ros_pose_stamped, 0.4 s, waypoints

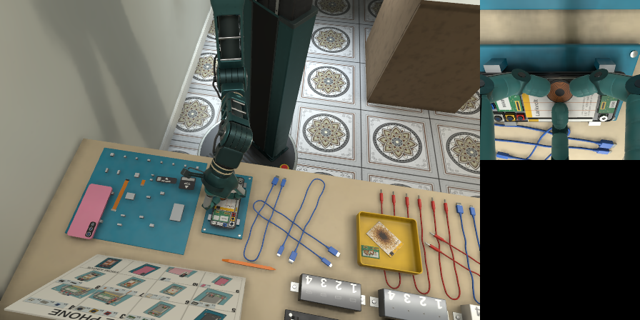R 369 288 28, 0 0 -100, -99 -14 0, 24, tips 0 -20 136, 17 10 136, -18 10 136. Base. Camera 546 582 860, -31 -37 -88, -75 67 -1
pose: {position: {x: 0.3692, y: 0.2882, z: 0.0285}, orientation: {x: 0.754, y: -0.657, z: 0.001, w: 0.000}}
gripper: {position: 0.0243}
thumb: {thumb_x: 0.0000, thumb_y: -0.0203, thumb_z: 0.1359}
index: {index_x: 0.0175, index_y: 0.0101, index_z: 0.1359}
middle: {middle_x: -0.0181, middle_y: 0.0104, middle_z: 0.1361}
base: {forward: 0.0000, left: 0.0000, turn_left: 0.000}

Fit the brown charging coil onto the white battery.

pose: {position: {x: 0.3693, y: 0.2881, z: 0.0284}, orientation: {x: 0.754, y: -0.657, z: 0.001, w: 0.000}}
gripper: {position: 0.0288}
thumb: {thumb_x: 0.0000, thumb_y: -0.0233, thumb_z: 0.1361}
index: {index_x: 0.0195, index_y: 0.0111, index_z: 0.1360}
middle: {middle_x: -0.0202, middle_y: 0.0115, middle_z: 0.1363}
